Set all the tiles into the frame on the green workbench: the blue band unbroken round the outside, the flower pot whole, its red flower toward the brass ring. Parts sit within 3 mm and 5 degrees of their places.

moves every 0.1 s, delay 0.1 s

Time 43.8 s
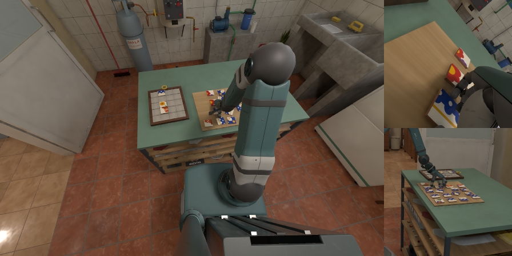C560 R543676387511599501488500599029t516516608i516578609m506543573e544544319

Rt500503500i500497499m500500499
R500500500500500500500
R501501500500503502500t500504499i500497499m500500498
R501501500500507505500m500500498
R501501500499510507500
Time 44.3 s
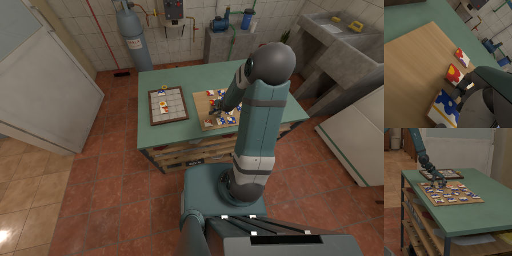C560 R543676387509600501491500600029t516516607i516577608m506543572e544544319

R501501500499512509500
R502501500500514510500t501504499i501496499m500500499
R502501500501514510500t501506498i501494498m500501498
R502501500501514510500t501507498i501493498m500500497
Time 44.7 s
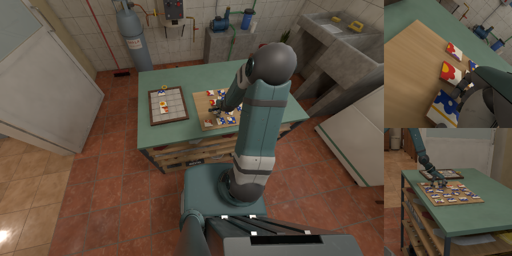C560 R543676387494600501511500599028t516517607i516578608m506543570e545544319

R501501500502513509500i501492498m500500497
R501501500502511508500t500507498i501491498m500500497
R501501499501508506500t500506499i501493499
R501500499501505504500t500502500i500497500m500500501
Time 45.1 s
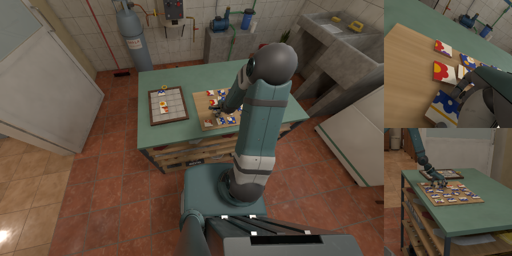C560 R542676387484599505527500596028t517518607i516578608m506544567e545545319

R501499500t500499500i500501502
R500497500500500500500t500498501i499503504
R500496500
R500497500t499497502i499500500m500500501
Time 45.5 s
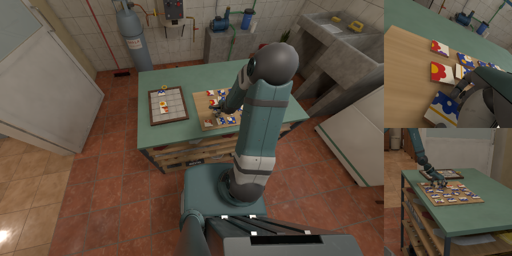C560 R543675387483598505528500596031t516516608i516581611m506544568e545544318

Ri500499498m500500503
R500501500m500500504
R500503500m500500504
R500503500m500500503
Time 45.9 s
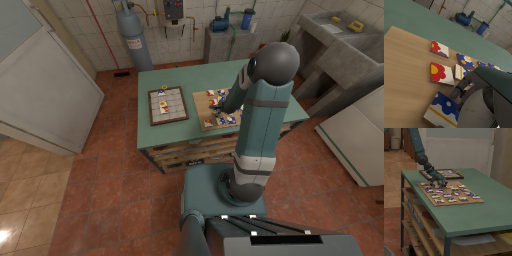C560 R543675387483598505528500596033t516514609i516580610m506543572e545544319

R500502500
R500501500
hold
Rt501504497i501495498
hold
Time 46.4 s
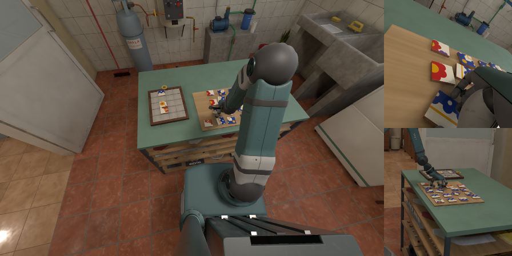C560 R543675387483598505528500596032t516514609i516580609m506543574e545544319

Rt501504498
Rt500503500
Rt499503500i500497499m500500498
Rt500506498i501494498m500500497
Rt500507498i501493498
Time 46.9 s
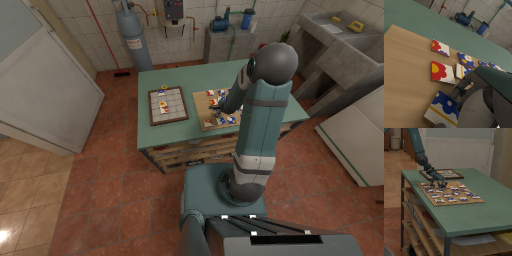C560 R543675387483598505528500596029t516516607i516577608m506543574e545544319

Ri501492498m500500498
Rt500507498m500500498
Rt500508498i501491497
Ri501490497
R500499500t499509498i501489497m500500499
Rt500510497
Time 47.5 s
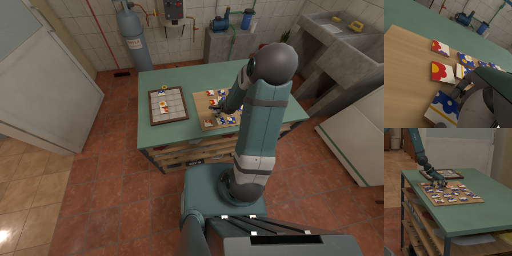C560 R543675387483598505528500596028t517517607i516578608m506544569e545544319

R500498500
R500497500t500511497i502488496m500500499
R500496501
R498492502t499512496i502486495m500500499
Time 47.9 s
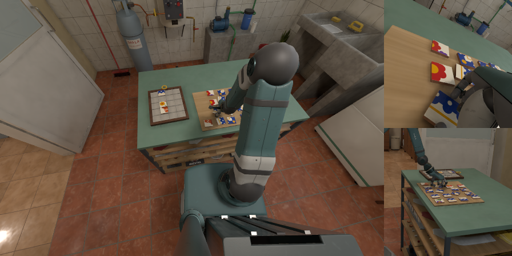C560 R542675387483598505528500596028t517517607i516578608m506544569e545544318

R495487506500499500500
R485487516500496500500t500513496i503485495m500500499
R474490527500494500500
R465493534500492500500t500514495i503484494
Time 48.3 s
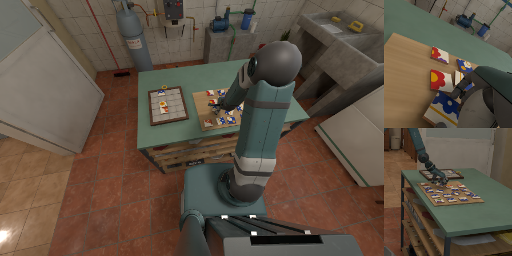C560 R538670392482598505525500597028t517518608i517578608m506544567e543543317

R459495536500491500500
R456496535500491500500t500515495i502482493m500501499
R454497533500491500500
R452498531500491500500t500516495i502481493m500500499
